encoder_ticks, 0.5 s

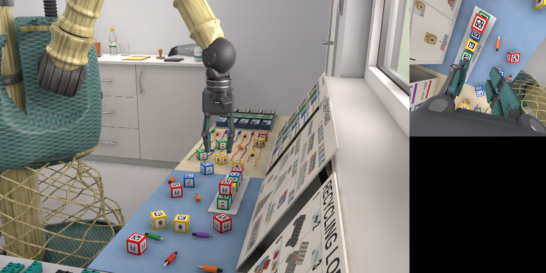R joints 159 14 -45 121 9 -34 -120, 457 -616 831, 0 -1 -100, -92 40 0, 44. Torso joints 432. Base. Camera 111 -1584 1168, 29 91 -29, 95 -30 0
3855,2205,1539,3425,2150,1658,682,44,432,0,0,2048

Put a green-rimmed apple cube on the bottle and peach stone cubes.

3858,2157,1660,3527,2149,1736,670,44,432,0,0,2048
